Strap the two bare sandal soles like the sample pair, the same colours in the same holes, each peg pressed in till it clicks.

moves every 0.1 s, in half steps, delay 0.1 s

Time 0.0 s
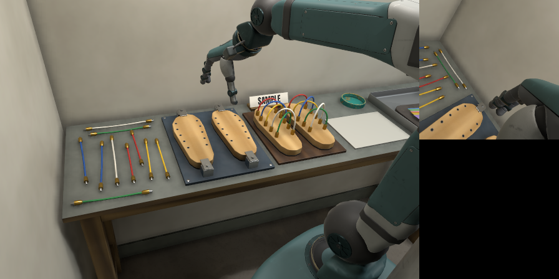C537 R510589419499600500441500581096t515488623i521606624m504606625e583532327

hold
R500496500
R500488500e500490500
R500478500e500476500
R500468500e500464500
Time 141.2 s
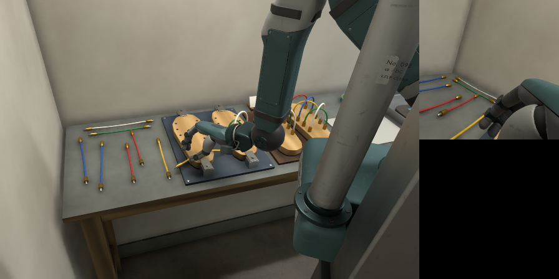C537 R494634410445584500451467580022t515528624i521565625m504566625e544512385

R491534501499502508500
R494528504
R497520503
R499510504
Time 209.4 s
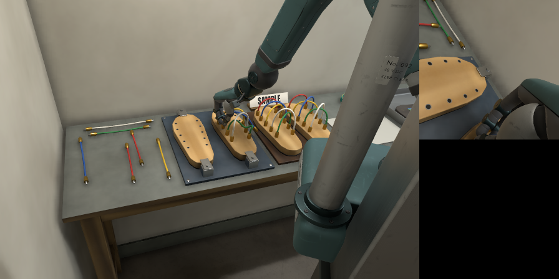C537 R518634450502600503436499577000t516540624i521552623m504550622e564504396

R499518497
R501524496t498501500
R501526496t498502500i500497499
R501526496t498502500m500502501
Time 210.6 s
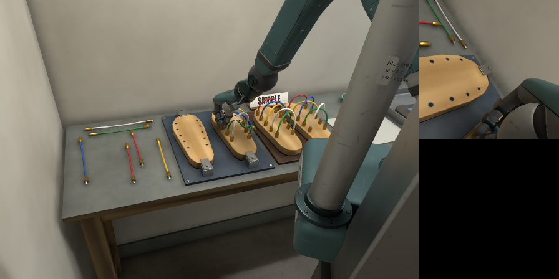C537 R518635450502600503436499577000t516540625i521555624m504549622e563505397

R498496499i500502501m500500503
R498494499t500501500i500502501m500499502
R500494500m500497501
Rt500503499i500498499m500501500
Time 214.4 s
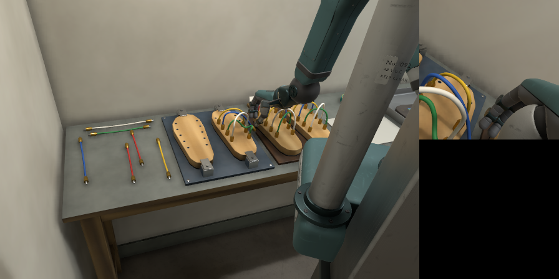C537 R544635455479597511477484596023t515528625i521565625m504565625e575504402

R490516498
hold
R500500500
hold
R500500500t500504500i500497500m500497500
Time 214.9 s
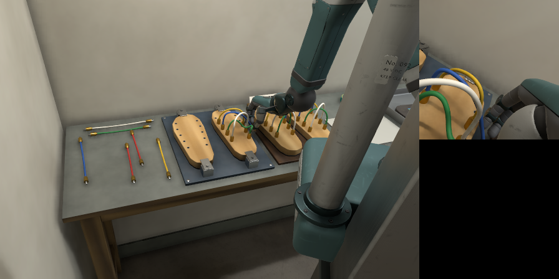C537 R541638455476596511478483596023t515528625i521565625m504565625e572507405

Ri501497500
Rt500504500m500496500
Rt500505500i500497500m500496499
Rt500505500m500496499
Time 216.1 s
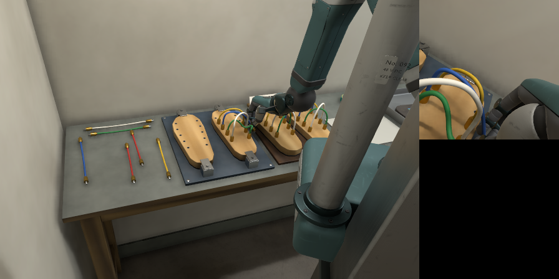C537 R541639455476596511478483596001t516539624i521556625m504554623e572507405

Rt500505499i500495498m501495497
Ri499495498
Rt499507498m500495497
Rt499508498
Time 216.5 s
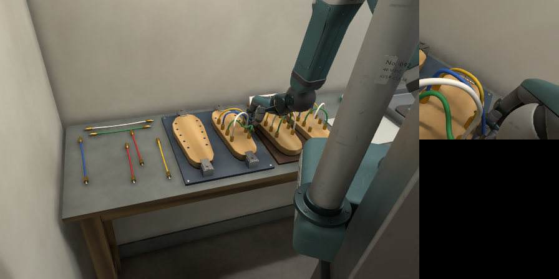C537 R541639455476596511478483596000t516538625i521554625m505551622e572507405

Rt499506498m500497499
Rt500503499m500501501
Rt500502499m500502502
Rm500503502
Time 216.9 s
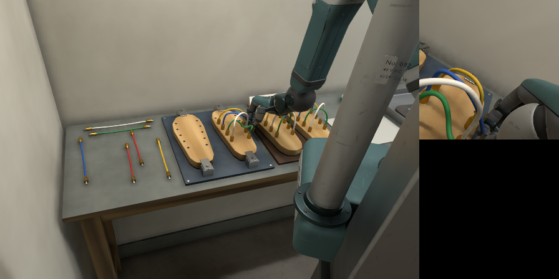C537 R541639455476596511478483596000t516540624i521555625m505547620e572507405

Rm499505503
Rm499505503
Rt500502500m499505503
Rm499505502
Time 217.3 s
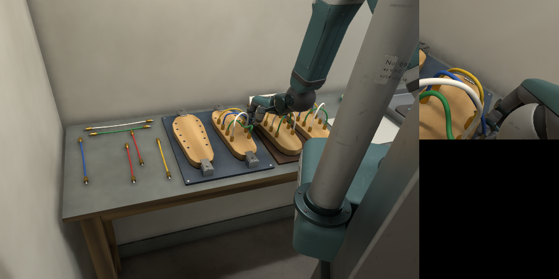C537 R541639455476596511478483596000t516539624i521554625m504550622e572507405

Rm500503501
Rt500502499m501501500
R500494500m501497498
R500480500m501495497
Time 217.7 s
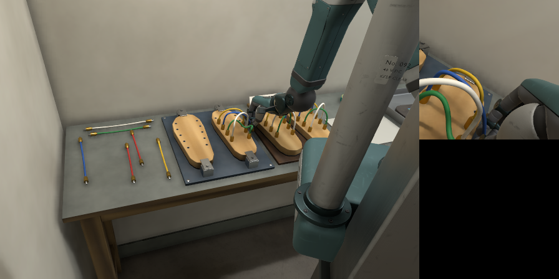C537 R541639455476596511478483596000t516539625i521554625m504554624e572507405

R498464499503496497500m500495497
R494454500508488490500m500495497
R490450503510480485500t501507498m500496498
R488456504512476481500m500497499
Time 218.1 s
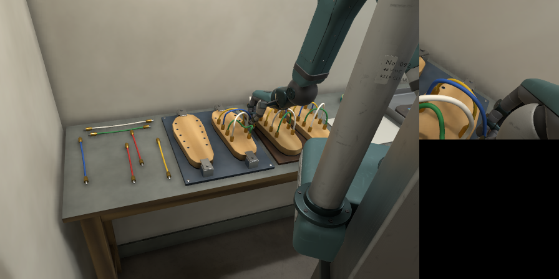C537 R541632455478597513474482595000t516537625i521553624m505551621e574502401

R486464503514474480500m500498500
R486470503517472479500t501504499m500500501
R487470501517472479500t501503500m499502502
R487470501515474478500m499505503
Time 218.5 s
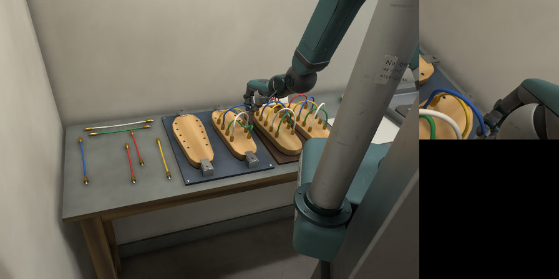C537 R539624456490598520454478586000t516539624i521554624m505547620e576497394

R487470501517474479500m499505503
R486470503517474479500m500505503
R479476505517476483500t500502499m500505502
R466496510517482494500
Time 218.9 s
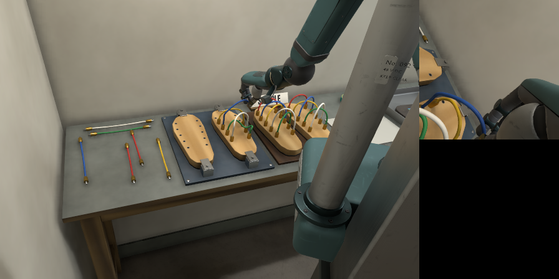C537 R537618457501595530435477573000t516539625i521554625m504550622e576494390

R459516517514492508500m501503501
R473532515504506519500m501501500
R492536510491518524500m501498499
R506538507486524527500m500496498
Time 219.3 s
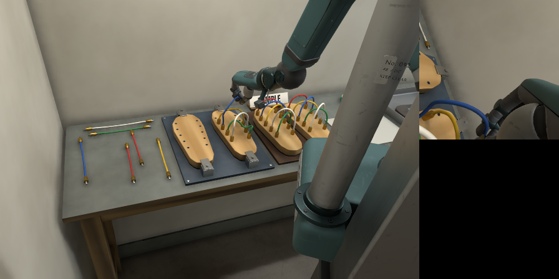C537 R530620460497592538432470567000t516538625i521554624m505553623e572498394

R509538505486524527500
R507538505487520523500m500496499
R505532504489516517500m499499500
R504518501
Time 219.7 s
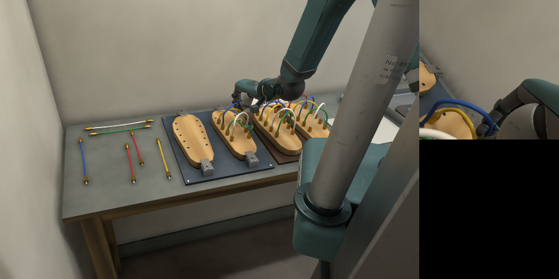C537 R531628461486594530450467580000t516538625i521554624m505549621e570504400

R502508501499502504500m500501500
hold
hold
hold
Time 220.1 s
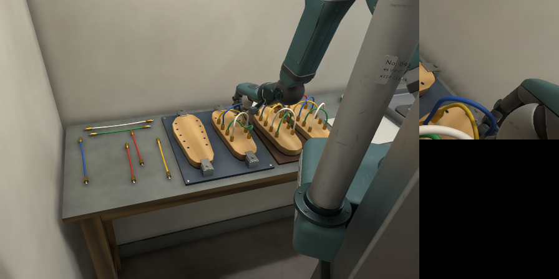C537 R531630461483594529454467582000t516538625i521554624m505549621e569506402

R505504498500500500500
R509508493
R510510491
R510510491
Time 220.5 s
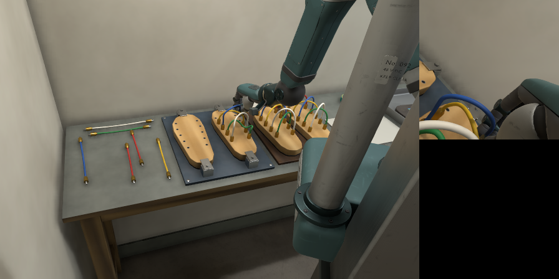C537 R532631461483594529454467583000t516539625i521554624m505549621e569506402

R507512494500500500500
R503514497
R501516498
R500516500
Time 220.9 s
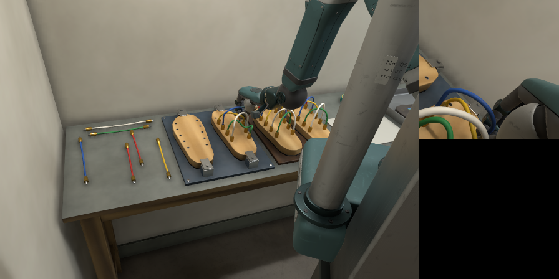C537 R533632460483594529455467583000t516539625i521554624m505549621e569507403

R500512504496500499500
R500508511491500495500
R500506517488500491500
R499506519485498488500
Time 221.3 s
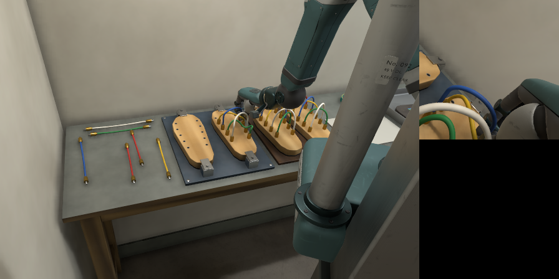C537 R533633460485595526454470584000t517539625i521554624m505549621e569507403

R498506516480498484500
R497504514477496482500t500504499m500501501
R498500510475496482500t500506498i500495498
R499500508477494482500t500507498i500494498
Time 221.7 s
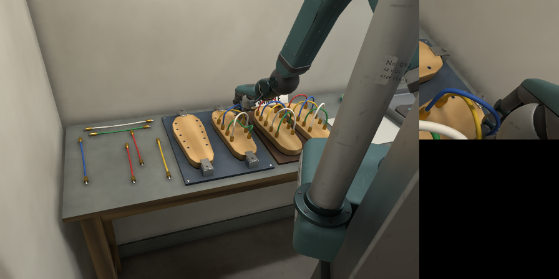C537 R533634463494599513451486586000t516539624i521552624m505549621e570505402

R498500506485496488500t499509497
Rt499510497
hold
hold
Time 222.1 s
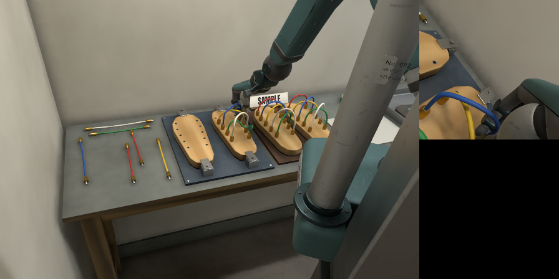C537 R532634463502600502448500586000t516541624i521552624m505550622e571505401

R503504499
R504508500
R505512498
R503514497t498500500
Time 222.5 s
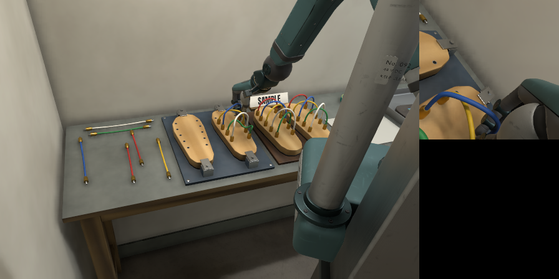C537 R533634463502600502448499586000t516541624i521552624m505551622e571505401

R503512499t498500499
Rt498499499
Rt498500499
Rt498502499
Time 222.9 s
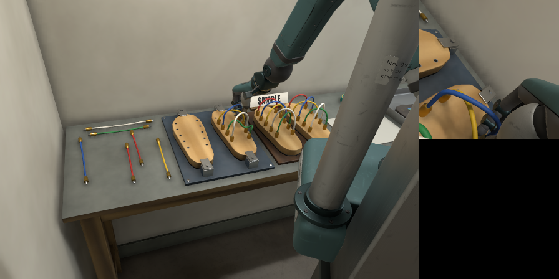C537 R533634463502600502448499586000t515540624i522552624m505549621e570505402

Rt498505499i499497499m499503502
hold
R503508499
R502514501t499502500
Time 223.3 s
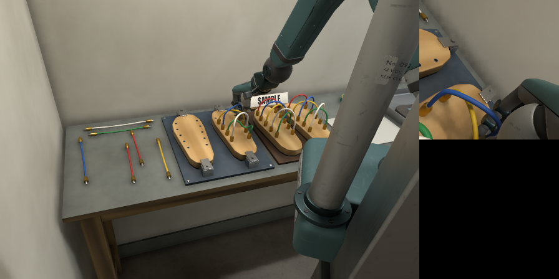C537 R533635463502600502448500586000t515540624i521552624m504549621e570505402

R502518501t499503500
R503520499t500504499i500497499
R503518499t500506498
Rt501507497m500502501
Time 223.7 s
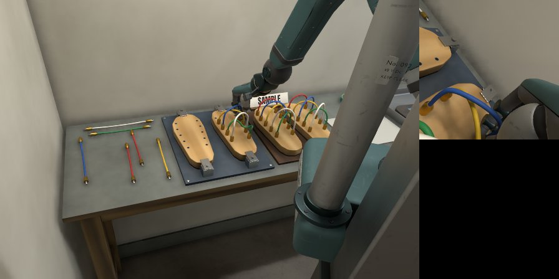C537 R533636463502600502448499586000t514540625i521552624m504549621e570506402

Rt501508497i499498499
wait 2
R500508500t500498501i500502501m500502505
R499502502
R499498502i500502501
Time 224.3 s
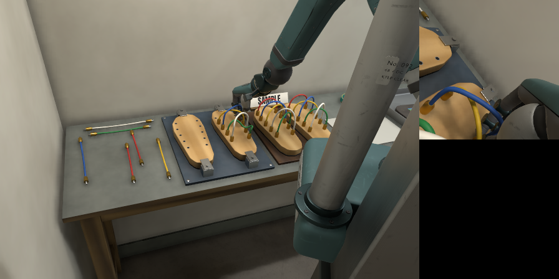C537 R533636463502600502448499586000t515540624i521554625m504549621e570506402

R497496501m500499502
R497494501t500503499i500499499m500502501
R497492501t500506498i499497499m500501500
hold
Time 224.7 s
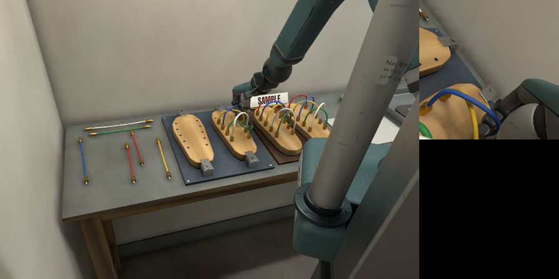C537 R533635463502600502448500586000t515539625i521555625m504548625e570505402

R500496500i500498500
hold
hold
R499498504t501503499i500501500m500501500
R500496506t500497500i500505500m500507501
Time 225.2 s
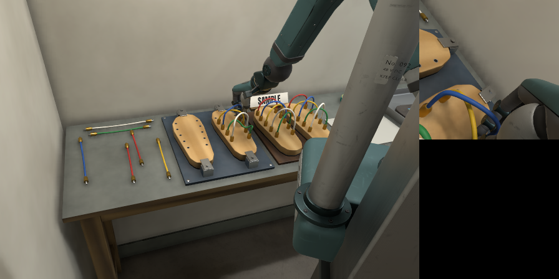C537 R533634463502600502448500586000t515540624i521553625m504550625e571505402

R508484512500502500500t500490501i500511501m500513501
R520470514500506500500t500490500i500511501m500514501
R526452516500506500500t499491499
R524438516500506500500t500495500
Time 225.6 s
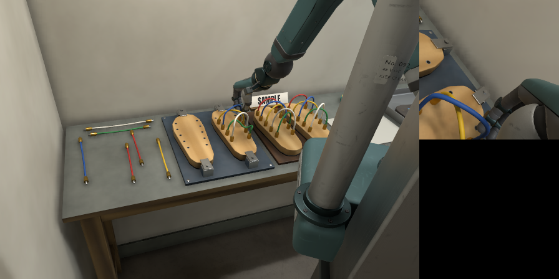C537 R534631465502600502450500587014t515532625i521562626m504561625e572503401

R517436511t500498500
R510444506
R506466502498502499500
hold
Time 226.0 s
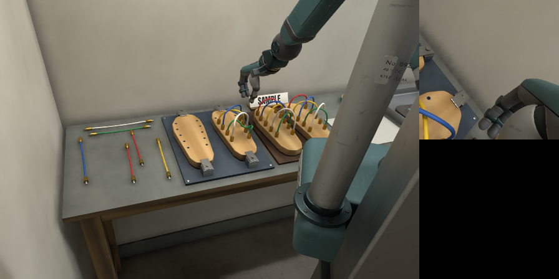C537 R538619468503600502452500588022t515528624i521565626m504565626e577497395

R502500501500500500500
hold
hold
Ri500501500
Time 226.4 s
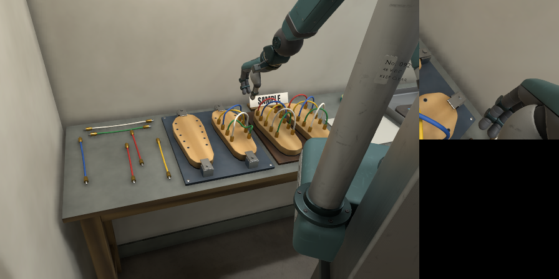C537 R538617468503600501453500588022t515528624i521565626m504565626e578496394

Rt500496501i500507501m500497497
Rt500484502i498520502m501485485
Rt500470501i496532500m501479468
Rt500466498i495532497m502483457
Rt500474497i496522496
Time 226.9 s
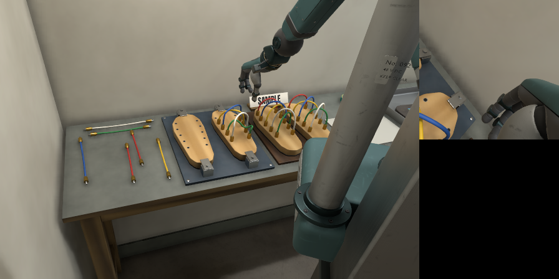C537 R538617468503600501453500588039t515514627i520584628m505550610e578496394

Rm501500482
Rm500501493
Rm500501496
Rm500500498
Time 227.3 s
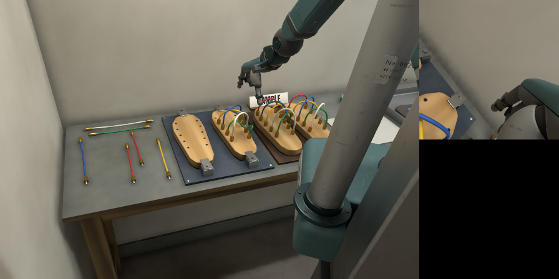C537 R538617468503600501453500588070t515489623i516604624m506544576e578496394

R488500491501494498500t500514501i499490501
R459502467505482498500t500517499i499487501
R435502445508470495500t500516496i500487500
R424502435509466493500t500512489i500489491
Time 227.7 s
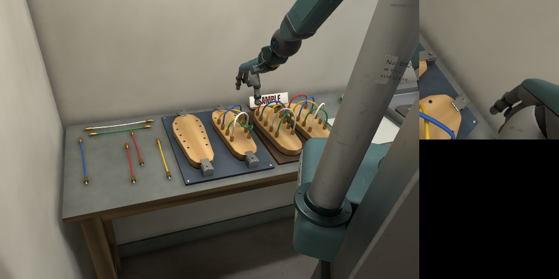C537 R535618465504600503448499585056t515499624i515595626m506544574e577496393

R423504432508464495500t501512485i501488484
R421504433510464495500t501511487i501489484
R421504433510464495500t501513492i501491490
R421504433510466495500t501510497i501490497
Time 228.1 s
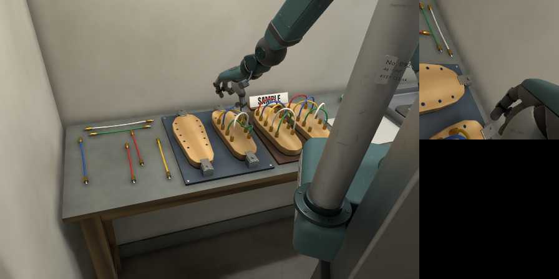C537 R520618452506599511428497570031t516515609i516579611m506544574e570495388

R421504431510466495500t501505499i501493499
R421504431510466495500t500501500i501495500
R420504431511464498500i501495500
R420506429511464498500i500496500
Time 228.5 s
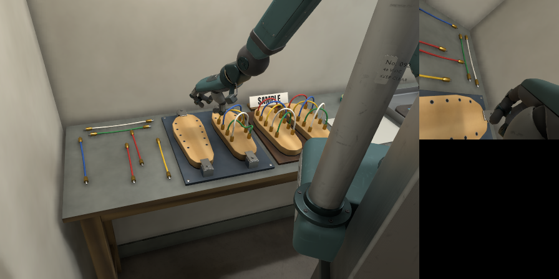C537 R504619440506598521413495549018t517524606i517570608m506544574e564496383

R420506429511466498500t500503500
R420504429511466498500t501504500
R421504427511466498500t500502499i500498499m500500499
R419504426513466499500t500501500i500499500m500500501
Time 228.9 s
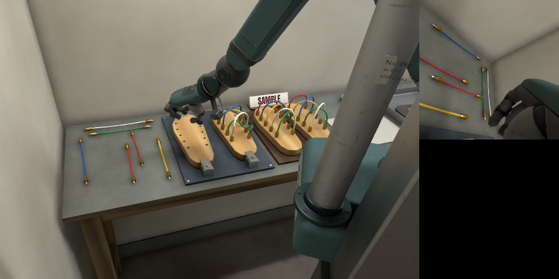C537 R488620426502595530403494525014t517526607i517566608m506544574e556498378

R420510429513466499500t500500499i500498499m500500499
R422520429513468499500t501501500i500501500m500500501
R427534433513470501500
R434550438510474502500t500501500
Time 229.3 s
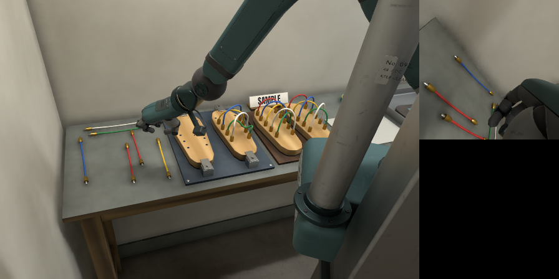C537 R471622413495592539400494501013t517527606i518565607m506543574e548502374

R444560446508478501500
R454560457508482501500
R467556468506486502500
R482552480
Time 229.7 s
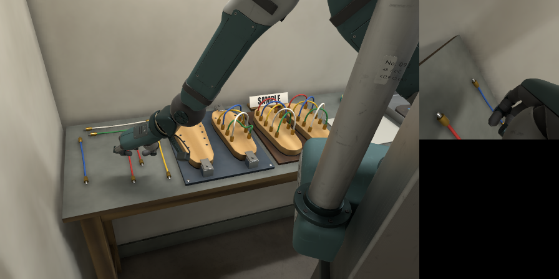C537 R459633403488589544401495484012t517528606i518566607m506543575e537512371

R493542491
R498524495
R501506498500500500500
R501498498
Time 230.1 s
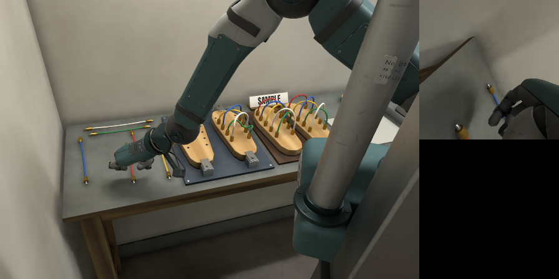C537 R456642400487589544402495481012t517528606i518566607m506543575e532518372

hold
R500506500t500499500
R502520501502498501500
R502532501
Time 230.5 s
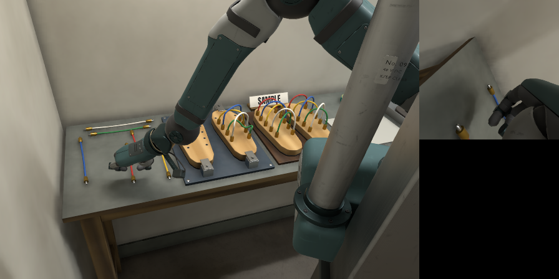C537 R456642400486589544402495481012t517528606i518566607m506543575e532519372

R503536499
R501534498
R501528498
R500520500
